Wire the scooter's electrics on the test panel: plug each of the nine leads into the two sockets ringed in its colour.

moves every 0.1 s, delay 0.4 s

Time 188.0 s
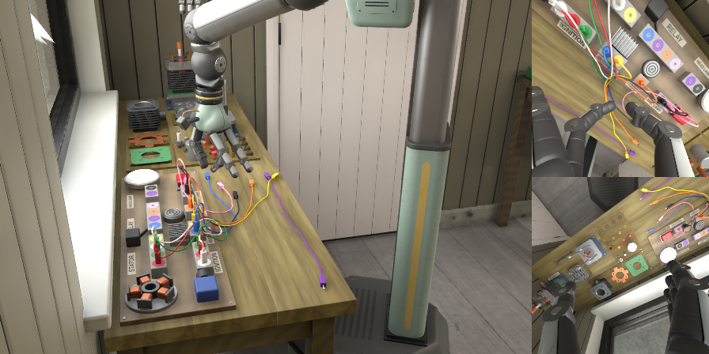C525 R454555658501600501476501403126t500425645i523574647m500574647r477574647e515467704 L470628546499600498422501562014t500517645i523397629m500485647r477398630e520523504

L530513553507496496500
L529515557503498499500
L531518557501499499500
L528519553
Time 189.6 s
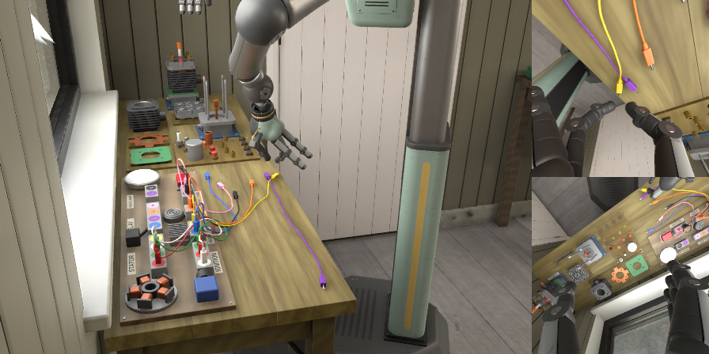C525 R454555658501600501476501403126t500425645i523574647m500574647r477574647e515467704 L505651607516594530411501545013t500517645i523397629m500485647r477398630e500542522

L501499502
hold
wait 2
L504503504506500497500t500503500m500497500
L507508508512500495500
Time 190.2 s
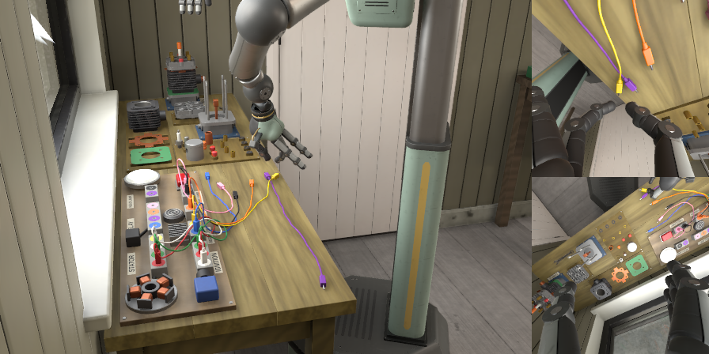C525 R454555658501600501476501403126t500425645i523574647m500574647r477574647e515467704 L505651607516594530411501545013t500517645i523397629m500485647r477398630e500542522

L508513510516500494500m500497500
L508516510517500493500
L506519507516500493500
L504520504513499495500
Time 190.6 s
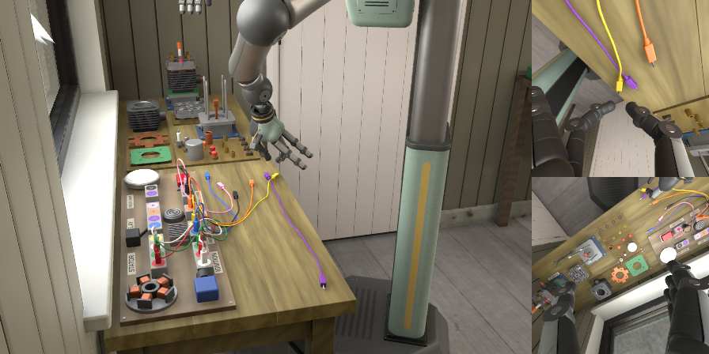C525 R454555658501600501476501403126t500425645i523574647m500574647r477574647e515467704 L506652608519592535411501545015t500518645i523397629m500485647r477398630e500543522

L503518502508499497500
L501513500
L499506496
L496501491
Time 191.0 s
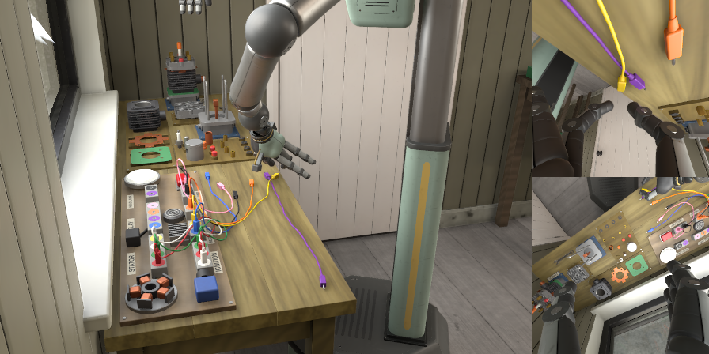C525 R454555658501600501476501403126t500425645i523574647m500574647r477574647e515467704 L509659612527579556411499545019t500519645i523397629m500482647r477398630e504547521

L495499488
L495500488
L497503493
L499505498
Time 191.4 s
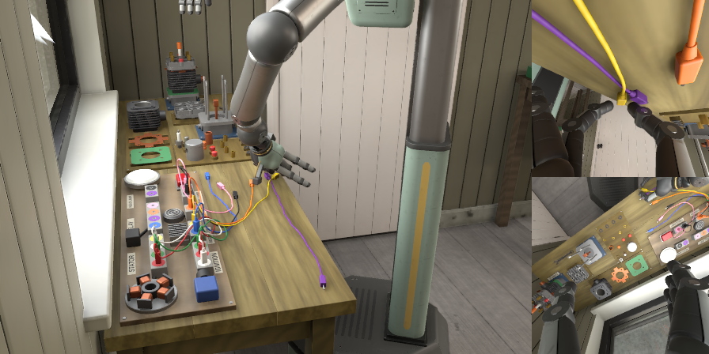C525 R454555658501600501476501403126t500425645i523574647m500574647r477574647e515467704 L508664611528575559410499544020t500520645i523397629m500482647r477398630e505551522

L501504501
hold
hold
hold
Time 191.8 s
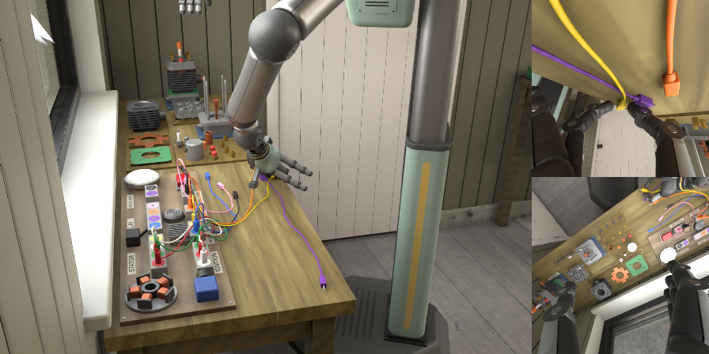C525 R454555658501600501476501403126t500425645i523574647m500574647r477574647e515467704 L506665607528575560410499544019t500519645i523397629m500482646r477398630e506550521

Lt500498501m500502501
L501502501t500496501m500504501
hold
L502502501t500495500m500505500
Lt500494499m500506499
Lm500506499
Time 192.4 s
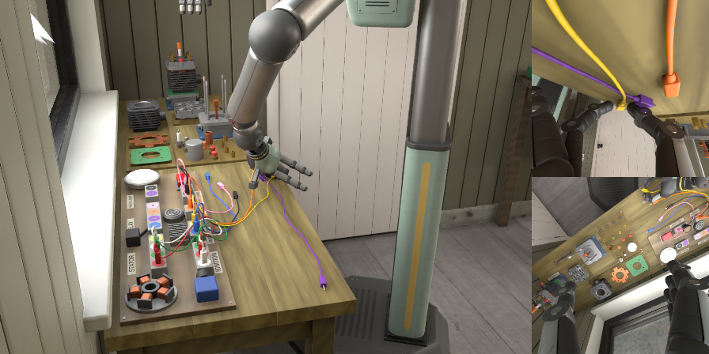C525 R454555658501600501476501403126t500425645i523574647m500574647r477574647e514467704 L506665607528575560410499544019t500519645i523397629m500482646r477398630e506550521

Lt500489496i500501501m500515494r500501501
Lt500480490i500504504m500527485r500504503
L504500499t500473485i500508506m500535477r500507506
L502492499i500508506r500507506
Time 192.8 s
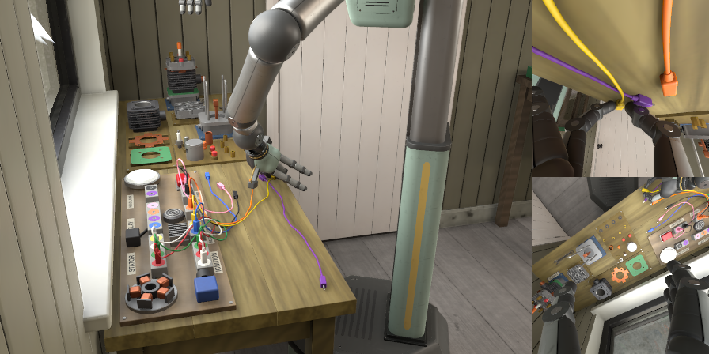C525 R454555658501600501476501403126t500425645i523574647m500574647r477574647e514467704 L506665607528575560410498544011t500515645i523397629m500486647r477398630e506550521

L498479500499501500500i500506505m500534478r500506505
L494465501500505500500t500481490i500507505m500528484r500507505
L490457498500509500500t500486494i500507504m500520490r500507505
L481455492500514500500t500488495i500507504m500518492e488474499
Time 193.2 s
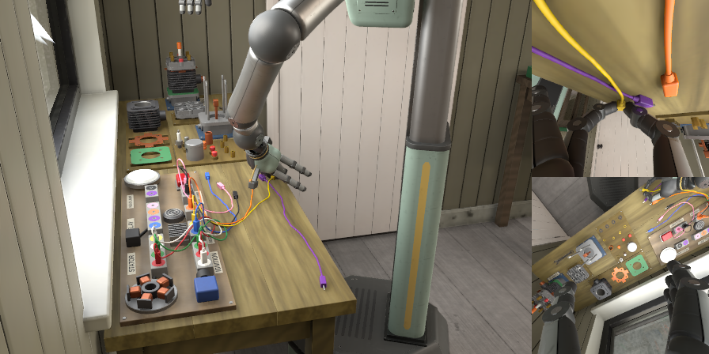C525 R454555658501600501476501403126t500425645i523574647m500574647r477574647e515467704 L506664607528575559410499544005t500512644i523403634m500490645r477402633e506550521

L474458485499517500500t500485494i500507504m500522489r500504502
L466467478498519501500t500483492i500507504m500526486r500501501
L462477473496519503500t500480490i500507504m500529483
L461482472492518507500t500478488i500506503m500533480r500503501
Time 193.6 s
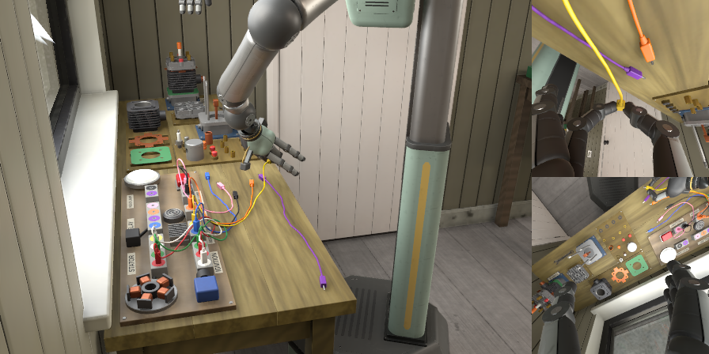C525 R454555658501600501476501403126t500425645i523574647m500574647r477574647e515467704 L502649606533576557415498552006t500512644i523411640m500489646r477410639e506543517

L461484471489516511500t500476487m500536477r500501501
L463485470488511514500i500503501r500501501
L465486467487506516500r500502501
L468488465485502518500t500478489i500502501m500533480r500499499e502483495
